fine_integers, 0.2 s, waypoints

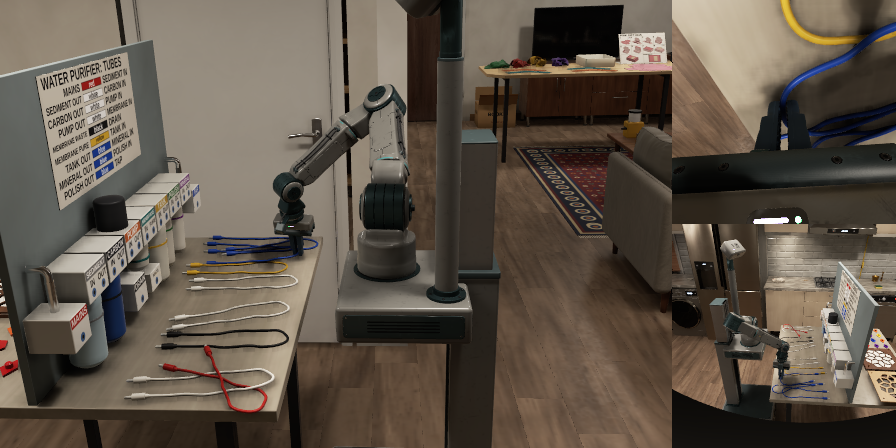R 331 -308 20, -3 -27 -96, 99 -15 1, 6. Base. Camera 22 1564 768, 10 -94 -33, -100 -9 -4
33086,-30835,1957,22295,19157,-3037,646,0,0,0

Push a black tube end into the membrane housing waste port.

33088,-30834,1960,22292,19158,-3037,2389,12,-1,-6
